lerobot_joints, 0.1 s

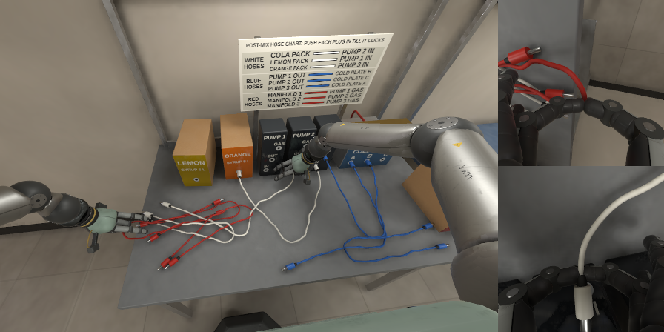R joints 84 35 -122 66 -37 9 39, 681 -277 38, 26 19 -95, 0 98 20, 0, tips 0 -9 127, 23 77 145, 0 8 129, -23 77 145. L joints 83 68 -115 96 -45 0 27, 501 393 51, 17 -19 -97, 0 98 -20, 0, tips 0 11 131, 23 -78 145, 0 -3 133, -23 -78 145. Torso joints 816. Base. Camera 134 -9 741, 66 -9 -75, -13 -99 0
{"right_j1.pos": 84.0, "right_j2.pos": 35.1, "right_j3.pos": -121.5, "right_j4.pos": 65.6, "right_j5.pos": -36.5, "right_j6.pos": 8.9, "right_j7.pos": 39.5, "right_grip.pos": 0, "right_thumb_x.pos": 0.0, "right_thumb_y.pos": -9.4, "right_thumb_z.pos": 126.9, "right_index_x.pos": 23.0, "right_index_y.pos": 77.5, "right_index_z.pos": 145.1, "right_middle_x.pos": 0.0, "right_middle_y.pos": 7.9, "right_middle_z.pos": 128.7, "right_ring_x.pos": -23.0, "right_ring_y.pos": 76.8, "right_ring_z.pos": 145.4, "left_j1.pos": 83.4, "left_j2.pos": 68.2, "left_j3.pos": -115.3, "left_j4.pos": 96.5, "left_j5.pos": -44.9, "left_j6.pos": -0.4, "left_j7.pos": 27.3, "left_grip.pos": 0, "left_thumb_x.pos": 0.0, "left_thumb_y.pos": 11.4, "left_thumb_z.pos": 131.1, "left_index_x.pos": 23.0, "left_index_y.pos": -78.1, "left_index_z.pos": 145.2, "left_middle_x.pos": 0.0, "left_middle_y.pos": -3.0, "left_middle_z.pos": 132.7, "left_ring_x.pos": -23.0, "left_ring_y.pos": -77.8, "left_ring_z.pos": 144.8, "t1.pos": 815.9, "forward.pos": 0.0, "left.pos": 0.0, "turn_left.pos": 0.0}

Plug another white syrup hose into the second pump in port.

{"right_j1.pos": 84.2, "right_j2.pos": 35.4, "right_j3.pos": -121.3, "right_j4.pos": 66.8, "right_j5.pos": -37.1, "right_j6.pos": 8.0, "right_j7.pos": 40.4, "right_grip.pos": 0, "right_thumb_x.pos": 0.0, "right_thumb_y.pos": 5.7, "right_thumb_z.pos": 116.7, "right_index_x.pos": 23.0, "right_index_y.pos": 77.6, "right_index_z.pos": 145.1, "right_middle_x.pos": 0.0, "right_middle_y.pos": -18.2, "right_middle_z.pos": 110.4, "right_ring_x.pos": -23.0, "right_ring_y.pos": 77.0, "right_ring_z.pos": 145.4, "left_j1.pos": 83.4, "left_j2.pos": 68.2, "left_j3.pos": -115.3, "left_j4.pos": 96.5, "left_j5.pos": -44.9, "left_j6.pos": -0.4, "left_j7.pos": 27.3, "left_grip.pos": 0, "left_thumb_x.pos": 0.0, "left_thumb_y.pos": -12.0, "left_thumb_z.pos": 110.7, "left_index_x.pos": 23.0, "left_index_y.pos": -77.7, "left_index_z.pos": 145.4, "left_middle_x.pos": 0.0, "left_middle_y.pos": 29.1, "left_middle_z.pos": 99.5, "left_ring_x.pos": -23.0, "left_ring_y.pos": -78.5, "left_ring_z.pos": 144.4, "t1.pos": 816.0, "forward.pos": -0.1, "left.pos": 0.0, "turn_left.pos": 0.0}
